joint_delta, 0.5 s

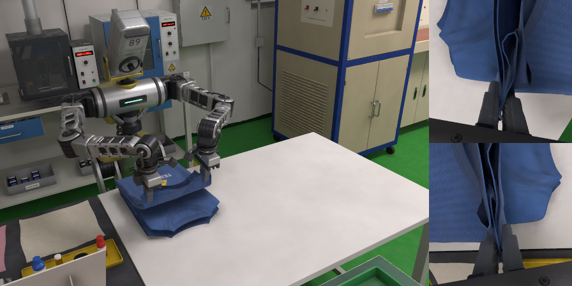R joints 85 18 -77 60 87 -105 -50, 530 -123 120, -18 -1 -98, 98 4 -18, 7. L joints 85 17 -78 63 89 -104 -41, 519 99 120, -18 -1 -98, -98 -4 18, 7. Torso joints 362. Base. Camera 1625 -477 854, -79 44 -43, 50 86 -3

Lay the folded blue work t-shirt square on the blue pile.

R495467494425500494459498 L494471496430500495459498 B500500500
